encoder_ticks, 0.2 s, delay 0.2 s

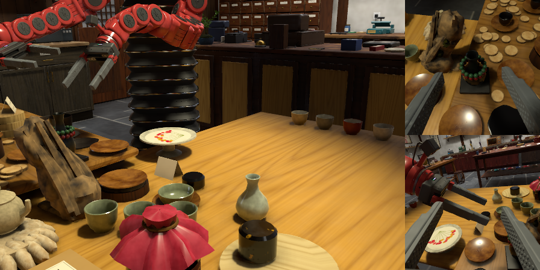R joints 76 22 -21 2 68 -33 95, 650 -261 299, 40 91 -7, 87 -41 -29, 80. L joints -68 9 37 18 -133 20 23, 710 -157 237, 71 -38 -59, -47 -88 0, 80. Torso joints 666. Camera 1701 121 393, -96 3 -29, 4 100 -2
2908,2295,1813,2072,2820,1672,3133,80,1276,2150,2467,2250,532,2274,2306,80,666

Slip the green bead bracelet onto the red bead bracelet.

2908,2295,1813,2072,2819,1672,3132,80,1282,2149,2467,2253,533,2275,2308,80,666
